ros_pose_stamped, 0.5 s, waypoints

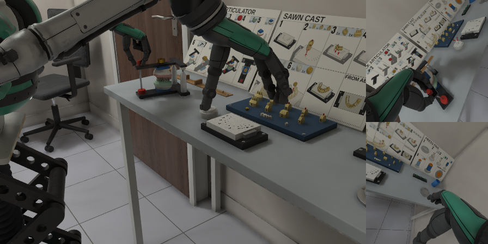R 496 -385 227, 1 0 -100, 100 0 1, 96, tips 15 -12 123, 21 106 124, 4 106 125, -13 107 122, -28 104 102. L 427 348 129, 7 -2 -100, -98 18 -7, 14, tips 15 -32 125, 25 -63 126, 6 -59 125, -10 -43 57, -22 -41 51. Base. Camera 276 -902 428, 21 89 -39, 97 -25 -5
right_pose: {position: {x: 0.4963, y: -0.3850, z: 0.2269}, orientation: {x: 0.709, y: 0.706, z: 0.002, w: 0.004}}
right_gripper: {position: 0.0960}
right_thumb: {thumb_x: 0.0150, thumb_y: -0.0120, thumb_z: 0.1231}
right_index: {index_x: 0.0211, index_y: 0.1057, index_z: 0.1242}
right_middle: {middle_x: 0.0040, middle_y: 0.1063, middle_z: 0.1253}
right_ring: {ring_x: -0.0125, ring_y: 0.1067, ring_z: 0.1216}
right_little: {little_x: -0.0281, little_y: 0.1044, little_z: 0.1022}
left_pose: {position: {x: 0.4269, y: 0.3479, z: 0.1292}, orientation: {x: -0.640, y: 0.768, z: -0.028, w: 0.020}}
left_gripper: {position: 0.0144}
left_thumb: {thumb_x: 0.0152, thumb_y: -0.0315, thumb_z: 0.1246}
left_index: {index_x: 0.0248, index_y: -0.0629, index_z: 0.1260}
left_middle: {middle_x: 0.0062, middle_y: -0.0589, middle_z: 0.1249}
left_ring: {ring_x: -0.0099, ring_y: -0.0426, ring_z: 0.0565}
left_little: {little_x: -0.0218, little_y: -0.0414, little_z: 0.0513}
base: {forward: 0.0000, left: 0.0000, turn_left: 0.000}

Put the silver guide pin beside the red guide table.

right_pose: {position: {x: 0.4963, y: -0.3850, z: 0.2268}, orientation: {x: 0.709, y: 0.706, z: 0.002, w: 0.004}}
right_thumb: {thumb_x: 0.0149, thumb_y: -0.0120, thumb_z: 0.1231}
left_pose: {position: {x: 0.4269, y: 0.3479, z: 0.1294}, orientation: {x: -0.640, y: 0.768, z: -0.028, w: 0.020}}
left_gripper: {position: 0.0258}
left_thumb: {thumb_x: 0.0147, thumb_y: -0.0261, thumb_z: 0.1246}
left_index: {index_x: 0.0240, index_y: -0.0676, index_z: 0.1253}
left_middle: {middle_x: 0.0062, middle_y: -0.0674, middle_z: 0.1250}
left_ring: {ring_x: -0.0099, ring_y: -0.0404, ring_z: 0.0639}
left_little: {little_x: -0.0213, little_y: -0.0395, little_z: 0.0583}
base: {forward: 0.0001, left: 0.0000, turn_left: 0.000}
